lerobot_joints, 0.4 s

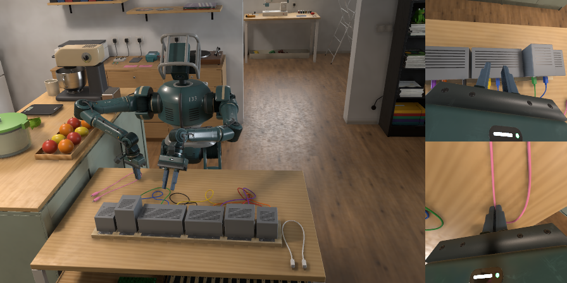R joints 104 53 -121 124 90 -68 103, 351 -203 21, -6 4 -100, -57 -82 0, 2. L joints 84 10 -69 62 53 -73 35, 692 31 184, 61 -15 -78, -24 -97 0, 25. Torso joints 302. Base. Camera 1986 354 1020, -89 -10 -44, -9 100 -4
{"right_j1.pos": 104.2, "right_j2.pos": 53.2, "right_j3.pos": -121.0, "right_j4.pos": 124.3, "right_j5.pos": 90.2, "right_j6.pos": -68.0, "right_j7.pos": 102.7, "right_grip.pos": 2, "left_j1.pos": 84.3, "left_j2.pos": 10.4, "left_j3.pos": -68.7, "left_j4.pos": 61.8, "left_j5.pos": 53.3, "left_j6.pos": -72.8, "left_j7.pos": 35.1, "left_grip.pos": 22, "t1.pos": 302.2, "forward.pos": 0.0, "left.pos": 0.0, "turn_left.pos": 0.0}

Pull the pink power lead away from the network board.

{"right_j1.pos": 102.2, "right_j2.pos": 48.2, "right_j3.pos": -119.0, "right_j4.pos": 127.1, "right_j5.pos": 90.2, "right_j6.pos": -66.7, "right_j7.pos": 115.9, "right_grip.pos": 0, "left_j1.pos": 84.3, "left_j2.pos": 10.5, "left_j3.pos": -68.7, "left_j4.pos": 61.8, "left_j5.pos": 53.4, "left_j6.pos": -72.7, "left_j7.pos": 35.1, "left_grip.pos": 22, "t1.pos": 302.2, "forward.pos": 0.0, "left.pos": 0.0, "turn_left.pos": 0.0}
